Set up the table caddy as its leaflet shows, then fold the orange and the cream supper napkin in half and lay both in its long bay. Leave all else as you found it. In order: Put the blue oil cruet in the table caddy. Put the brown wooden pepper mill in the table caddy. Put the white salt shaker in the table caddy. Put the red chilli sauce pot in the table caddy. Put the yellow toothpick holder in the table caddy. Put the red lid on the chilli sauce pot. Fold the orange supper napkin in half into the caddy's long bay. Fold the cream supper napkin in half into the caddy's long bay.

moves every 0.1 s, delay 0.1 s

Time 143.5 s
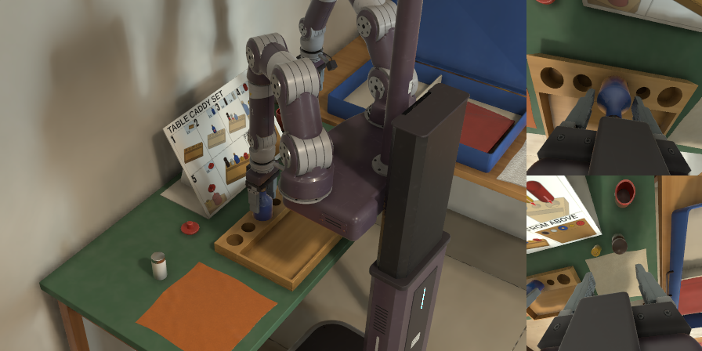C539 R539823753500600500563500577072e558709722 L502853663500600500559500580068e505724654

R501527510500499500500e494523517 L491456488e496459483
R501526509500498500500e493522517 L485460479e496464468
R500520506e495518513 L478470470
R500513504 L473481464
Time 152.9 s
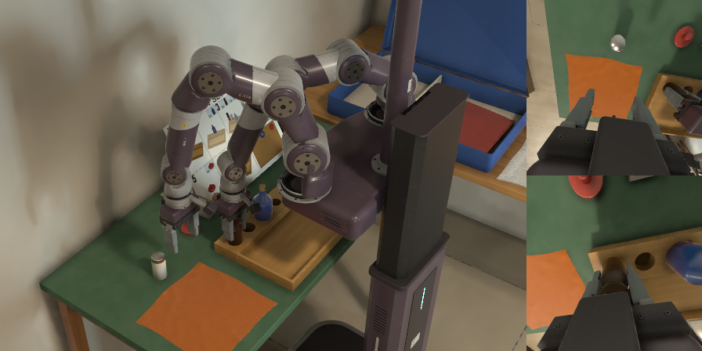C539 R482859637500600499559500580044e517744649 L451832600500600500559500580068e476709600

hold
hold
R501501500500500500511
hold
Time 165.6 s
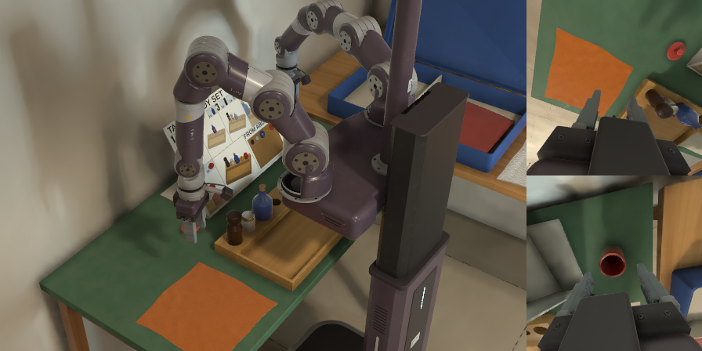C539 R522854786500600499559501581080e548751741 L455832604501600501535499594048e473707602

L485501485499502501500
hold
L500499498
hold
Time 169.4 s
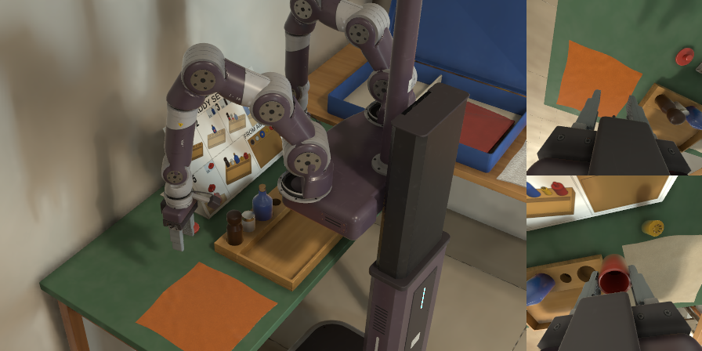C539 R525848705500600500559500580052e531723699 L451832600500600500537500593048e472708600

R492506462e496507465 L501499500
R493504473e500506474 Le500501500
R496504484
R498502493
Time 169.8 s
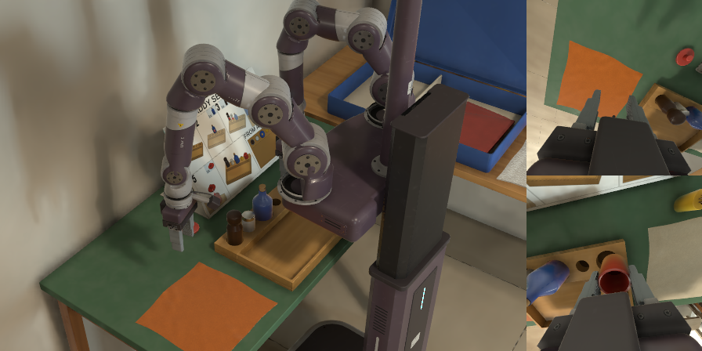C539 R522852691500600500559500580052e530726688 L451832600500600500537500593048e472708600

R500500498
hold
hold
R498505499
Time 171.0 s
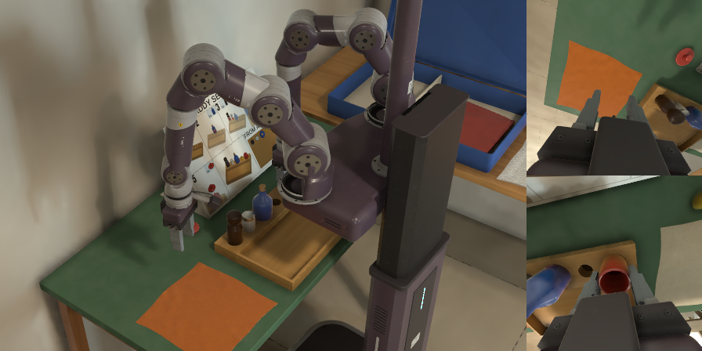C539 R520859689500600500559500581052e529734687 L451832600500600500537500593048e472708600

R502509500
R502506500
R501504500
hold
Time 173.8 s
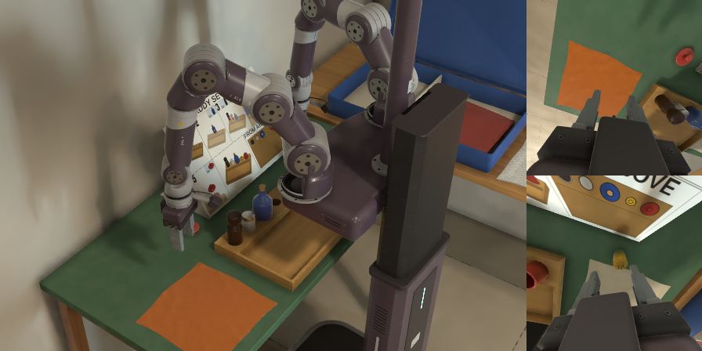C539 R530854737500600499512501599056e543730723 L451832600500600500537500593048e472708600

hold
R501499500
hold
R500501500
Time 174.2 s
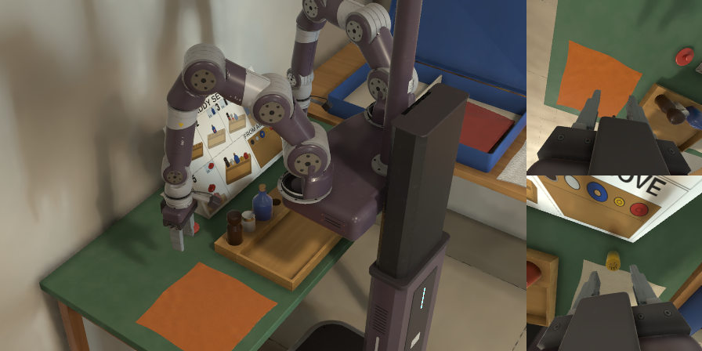C539 R531854739500600500512500599056e544730724 L451832600500600500537500593048e472708600

R498507499
R497513499
R497517500
R499520499
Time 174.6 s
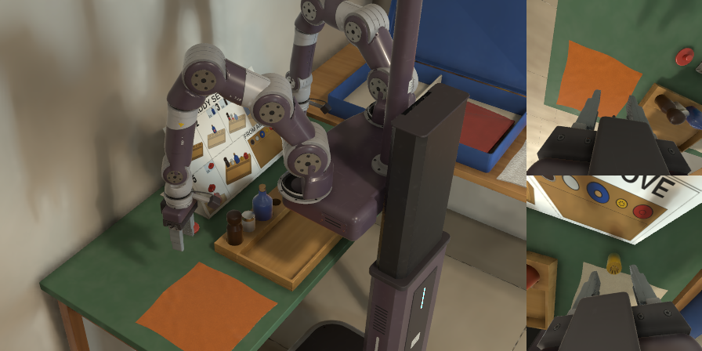C539 R529858739500600500512500599056e542736725 L451832600500600500537500593048e472708600

R500517499
R501512500500500500460
R501506500500500500460
R501502500500500500460
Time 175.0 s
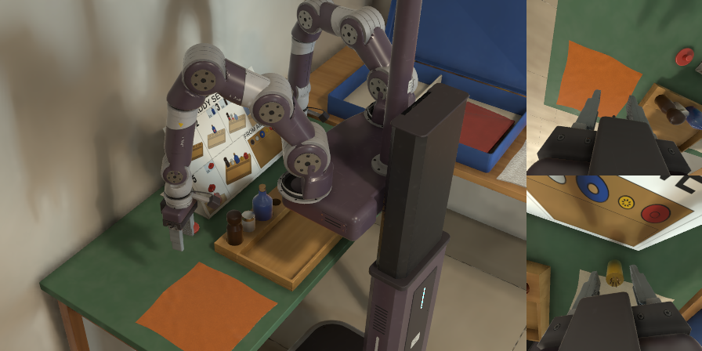C539 R529865739501600499511501599036e540741726 L451832600500600500537500593048e472708600

R501500500501500501490
R501500500501500501490
R501500500500500500490
hold
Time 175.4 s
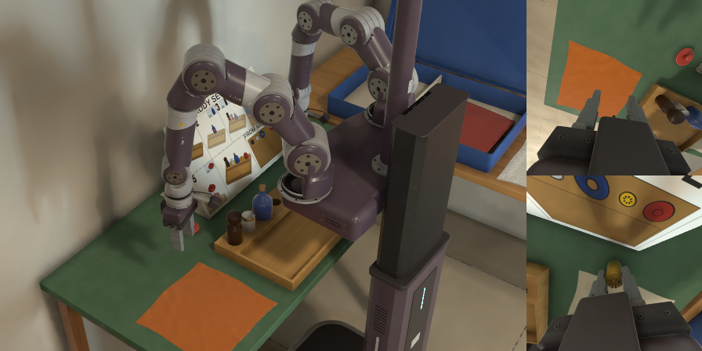C539 R529865739500600500511500599029e540741726 L451832600500600500537500593048e472708600

hold
hold
R501491499
R500482497
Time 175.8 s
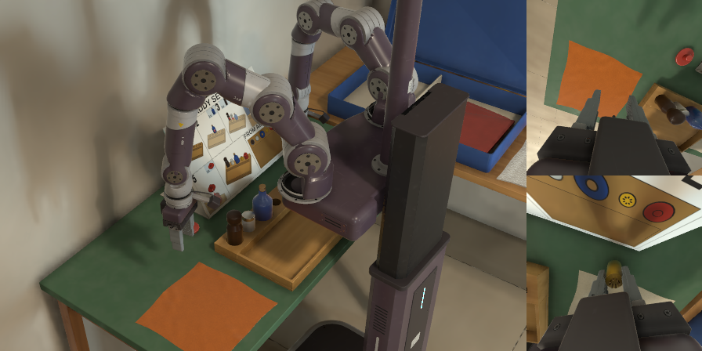C539 R529864739500600500511500599029e540740725 L451832600500600500537500593048e472708600

R498473488500498500500
R495468477500496500500
R492468466500493500500
R489471459499490500500
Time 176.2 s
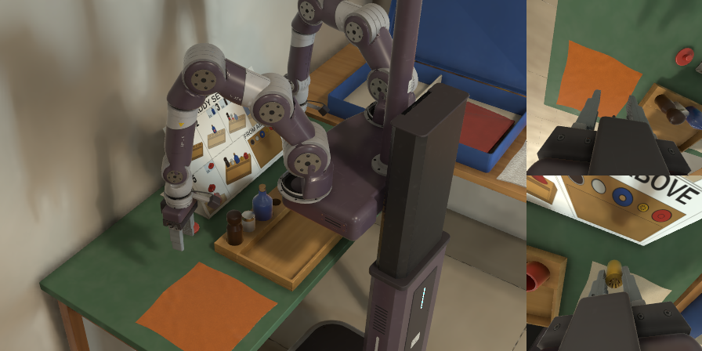C539 R526850727500600501504499600029e540727716 L451832600500600500537500593048e472708600

R489476455499487500500
R488479453499486500500
R488482451499487500500
R488486450499487500500
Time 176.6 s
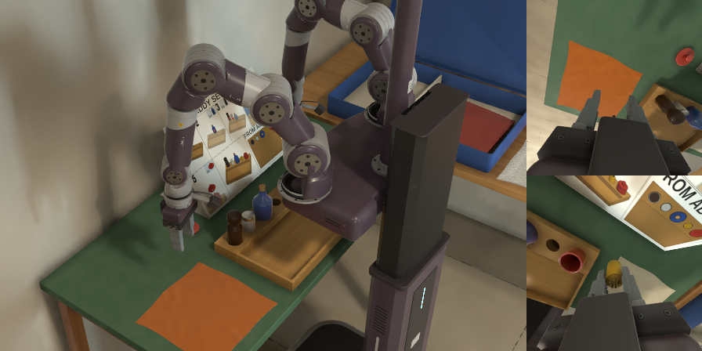C539 R521842709500600501486499599029e537718700 L451832600500600500537500593048e472708600

R488492449499487500500
R488497449499487500500
R488504452499488500500
R490511457499489500500
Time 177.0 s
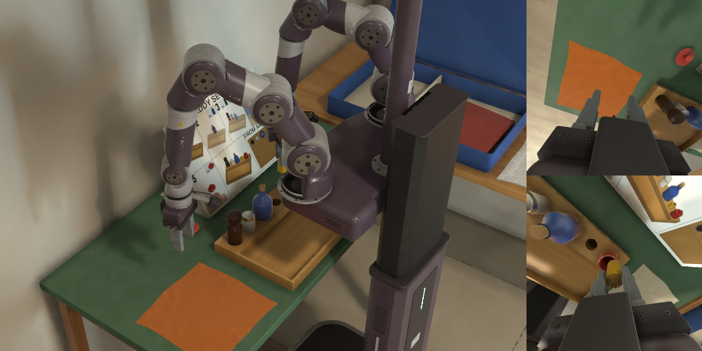C539 R515841687500600501468499595029e532716684 L451832600500600500537500593048e472708600

R493519467499492500500
R496524478499496500500
R499522488
R500517495499499501500
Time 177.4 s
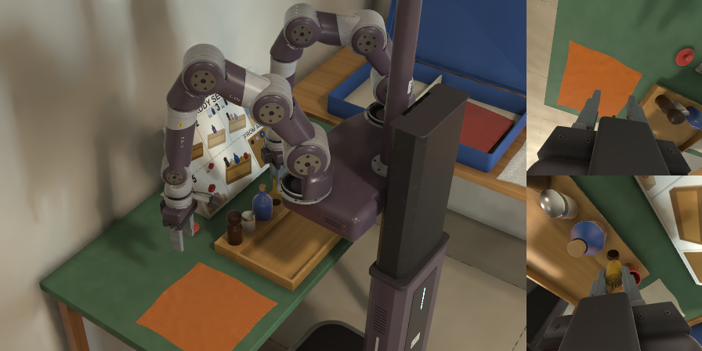C539 R512850677501600500461500592029e526725676 L451832600500600500537500593048e472708600

R501509499
R501502500
hold
hold
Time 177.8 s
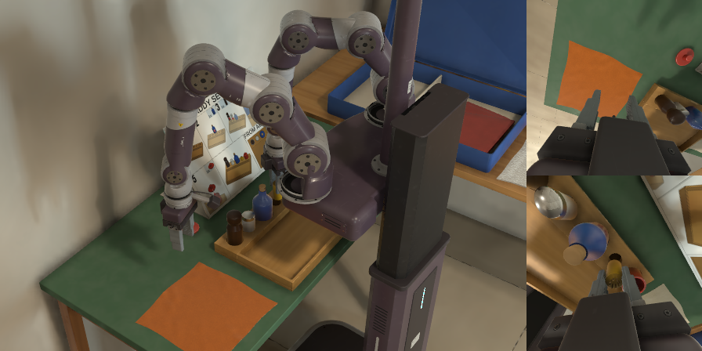C539 R512852677500600500460500592029e525727676 L451832600500600500537500593048e472708600

R499505500
R497509501
R498509501
R500506500
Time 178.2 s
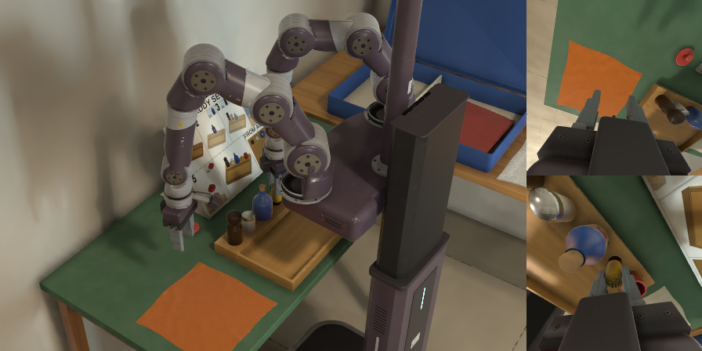C539 R511856677500600500460500592029e524730676 L451832600500600500537500593048e472708600

R502505500
R501506500
R501508500
R502509500
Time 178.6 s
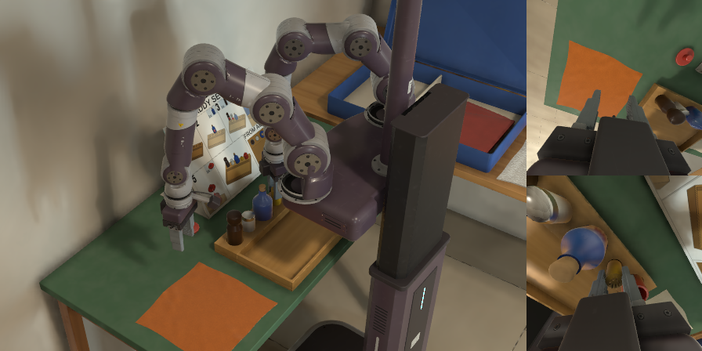C539 R511859677500600500460500592029e522733676 L451832600500600500537500593048e472708600

R502509500
R501509500e500510500 Le499500500
R501507500e501508500
R502504500e502506500 Le500501500
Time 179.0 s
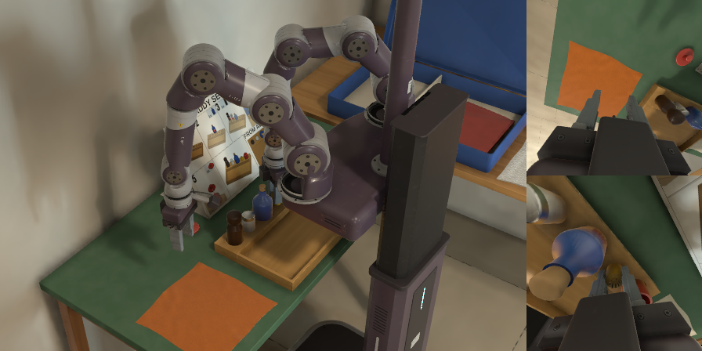C539 R511863677500600500460500592029e522737676 L451832600500600500537500593048e472708600

R501502500e501502500
Re500500500
hold
hold
R501500501500500500512
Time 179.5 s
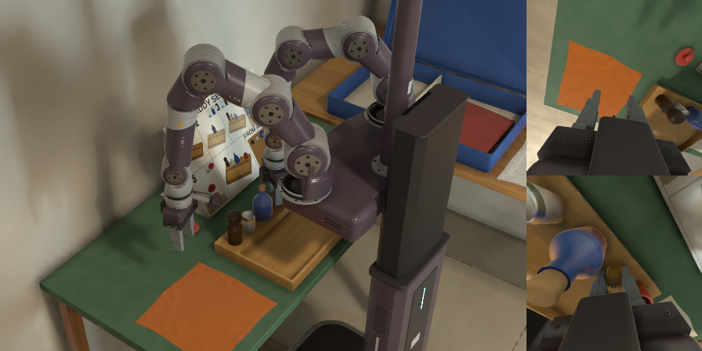C539 R511863677500600500460500592029e522738676 L451832600500600500537500593048e472708600

hold
hold
R501500500
R502498500 L501500502
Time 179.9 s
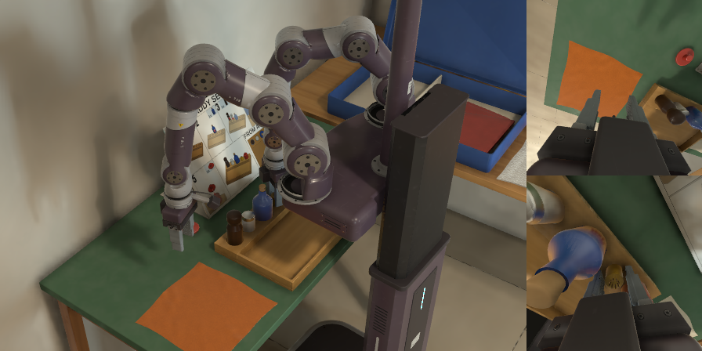C539 R511864677501600500460501592041e522738676 L451832600500600500537500593048e472708600

R501490500 L501504509
R501481500 L501509519500501500500
R505473504500501500500 L501514530500503500500
R510469510500502500500 L501518538500504500497
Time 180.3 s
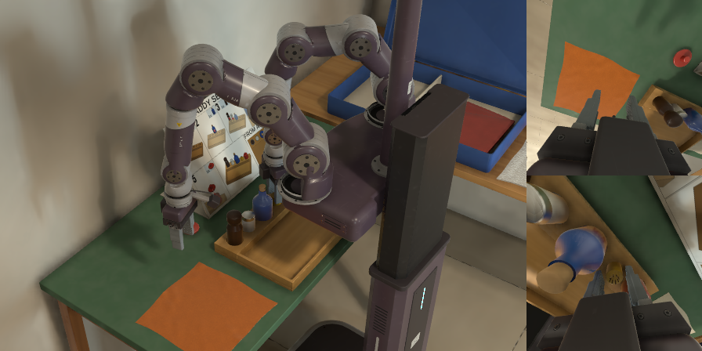C539 R511858677500600500460500592041e525731677 L451835606500600500538500593048e469712606

R516469519500506500500 L501522544501505500500
R523471526500510500500 L500523547501506501500
R527477531500514500500 L500523547501506501500
R529482534500516499500 L500523547501507500500
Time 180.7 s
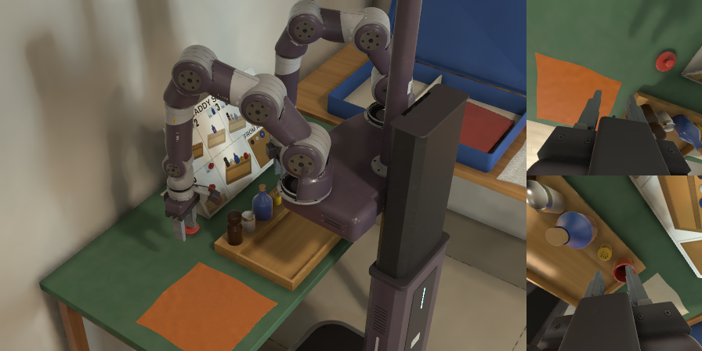C539 R520844688499600500473500596041e534719685 L450847627500600500546500589045e465721622

R531485535500517499500 L499524548501507500500
R531488535500517499500 L499523547501506501500
R531489535501517500500 L500521543501505501500
R531490535501517500500 L500518537501504500500
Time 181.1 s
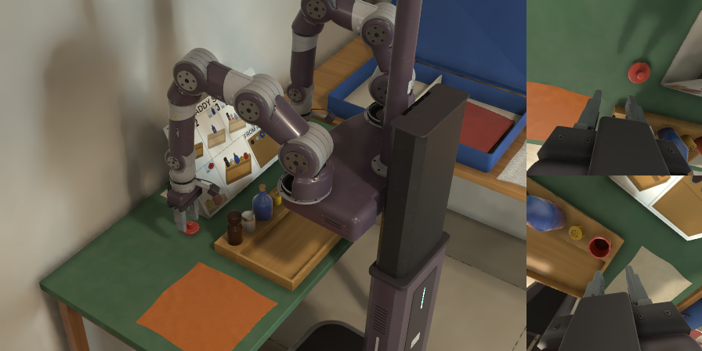C539 R531839701500600499496501600041e544713697 L450856645500600500553500585045e465733638

R532490536500517499500 L500514529
R531490536500516499500 L500509520501501501500
R529490534500514500500 L500504510
R527491531500511500500
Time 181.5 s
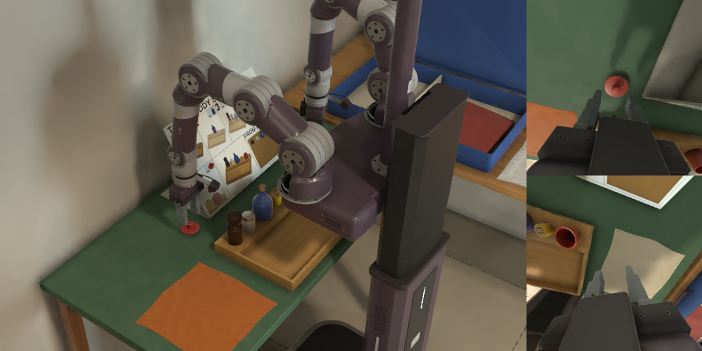C539 R544835717500600499520501598041e556709708 L450862657500600500556500583045e467738644

R522493525501507499500 L501499500500500500500
R517495518
R510497510
hold
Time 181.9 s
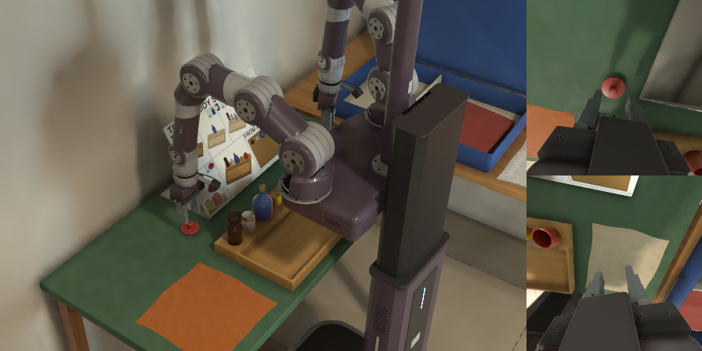C539 R553832727500600500528500596041e563708712 L450862657500600500556500583045e467738644

hold
hold
hold
hold
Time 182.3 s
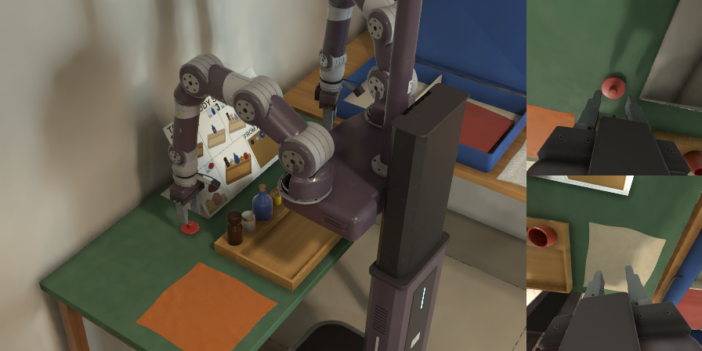C539 R553832727500600500528500596041e562708712 L450862657500600500556500583045e467738644

R500500500
hold
hold
hold
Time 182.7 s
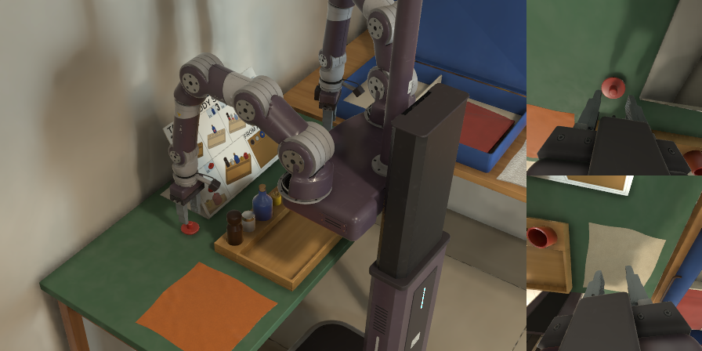C539 R553832727500600500528500596041e562708712 L450862657500600500556500583045e467738644

L500509498
L499518498
L499519499
R500499499 L499516499500500500460
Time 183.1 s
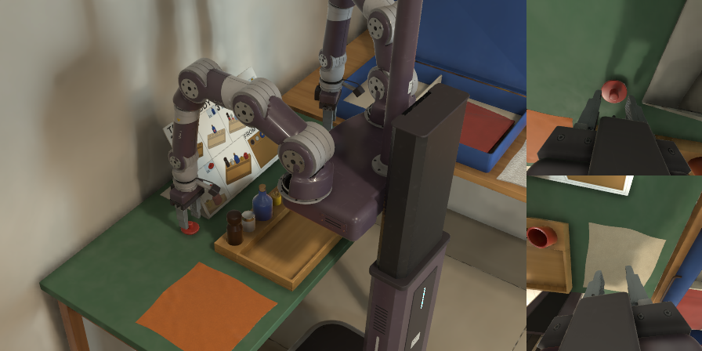C539 R553832727500600500528500596041e562708712 L449868657500600500556500583045e465744645

L500509499500500500460
L501503499501500500463
hold
hold
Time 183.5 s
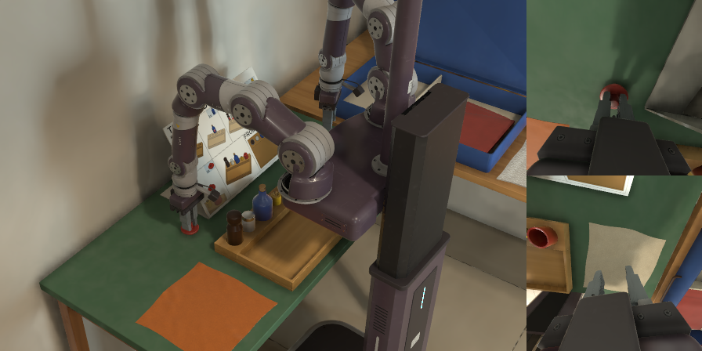C539 R553832727500600500528500596041e562708712 L449871656500600500556499583016e464746645

hold
hold
hold
L502492500
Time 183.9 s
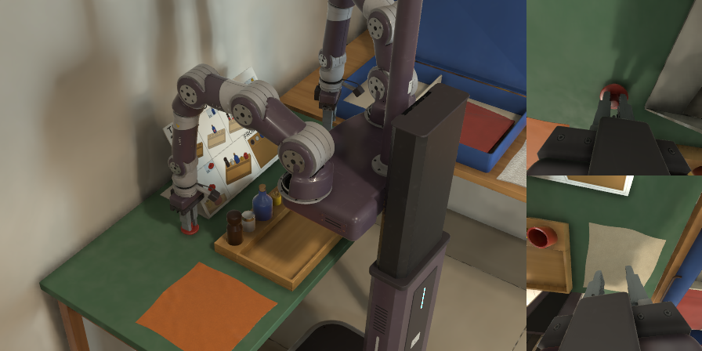C539 R553832727500600500528500596041e562708712 L449871656500600500556500583016e464746645

L503483500
L510475503
L519470507
L529469512499501500500
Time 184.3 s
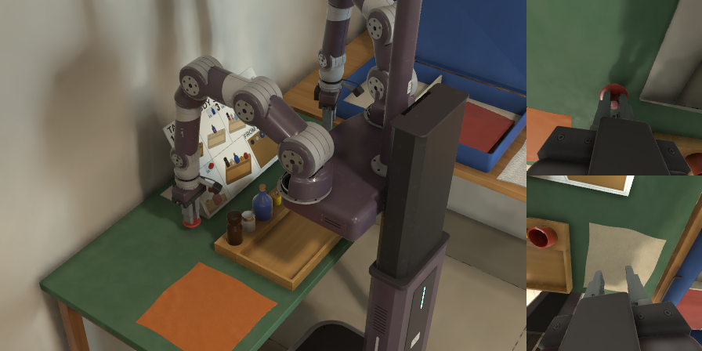C539 R553832727500600500528500596041e562708712 L453861658500600501556500583016e469737646

L536472515
L540476518500501500500
L542479520
L543484521500501499500
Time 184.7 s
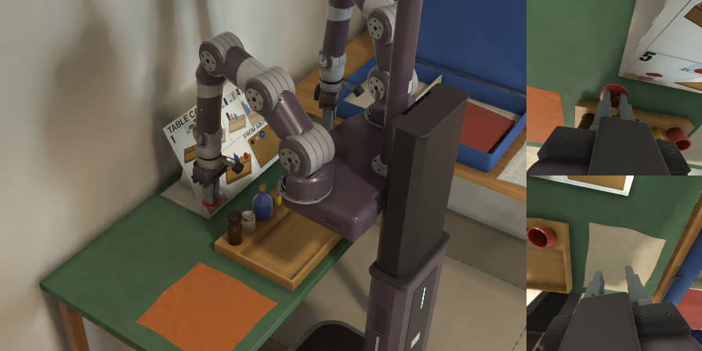C539 R553832727500600500528500596041e562708712 L470850666499600500557501582016e482725652

L544488521
L545491522500501499500
L545494522
L546496521501501499500
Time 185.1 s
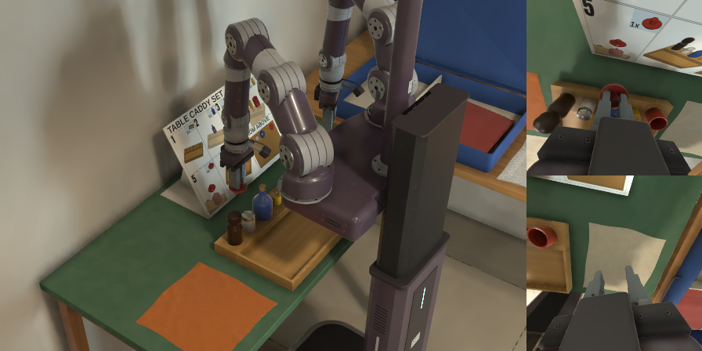C539 R553832727500600500528500596041e562708712 L489846676500600499558501581016e497722660

L547498521
L546500520500501500500
L545501520500501500500
L541501517
